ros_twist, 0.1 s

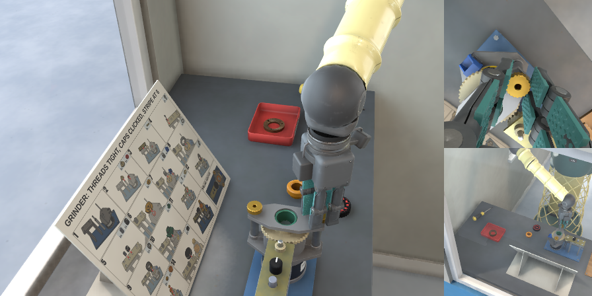R 763 30 176, 0 0 -100, -35 94 0, 23. Base. Camera 844 585 760, 11 -77 -63, -99 -10 -5

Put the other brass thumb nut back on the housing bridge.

twist: {linear: {x: 0.000, y: 0.000, z: 0.000}, angular: {x: -0.02, y: -0.02, z: -2.05}}
gripper: {position: 0.000}
cmd_vel: {linear: {x: 0.000, y: 0.000}, angular: {z: 0.00}}
